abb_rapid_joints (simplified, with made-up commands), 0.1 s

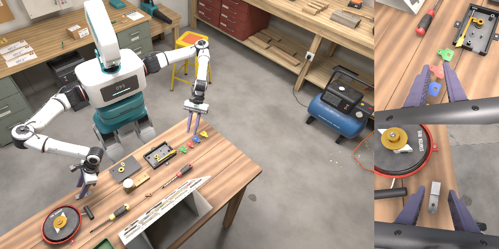R joints 106 53 -118 108 -100 100 151, 417 -395 938, -8 -51 -86, -99 14 0, 48. L joints 120 77 -122 121 -78 51 -14, 456 240 992, 34 -45 -83, -79 -61 0, 27. Torso joints 375. Base. Camera 1171 -279 2103, -53 36 -77, 56 83 0
T_ROB_R: MoveAbsJ [106.3,53.2,-118.0,108.3,-100.0,100.2,151.2], v10, fine, tool0;
T_ROB_R: g_MoveTo 48.4;
T_ROB_L: MoveAbsJ [119.8,76.9,-121.8,120.6,-77.9,50.8,-13.6], v10, fine, tool0;
T_ROB_L: g_MoveTo 27.5;
Set_torso [374.5];
Set_base [0.0,0.0,0.0];

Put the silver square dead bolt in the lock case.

T_ROB_R: MoveAbsJ [106.4,53.1,-118.0,108.3,-99.9,100.3,151.1], v10, fine, tool0;
T_ROB_L: MoveAbsJ [113.9,77.8,-115.4,107.9,-63.4,61.1,-44.2], v600, fine, tool0;
